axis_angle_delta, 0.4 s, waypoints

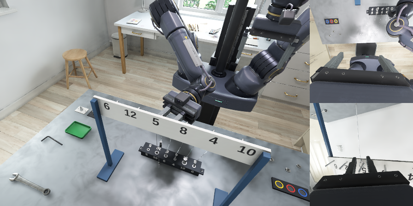R 664 -48 1098, 97 -22 -9, 22 98 0, 30. L 352 134 1217, 0 0 -100, 0 -100 0, 110. Camera 959 78 1466, -67 -34 -66, -48 88 4

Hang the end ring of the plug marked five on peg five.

right position: -2.6 0.6 0.0; rotation: 0.38 -0.83 -0.42 0.1
left position: 0.0 0.0 0.0; rotation: 0.33 -0.94 -0.03 0.1
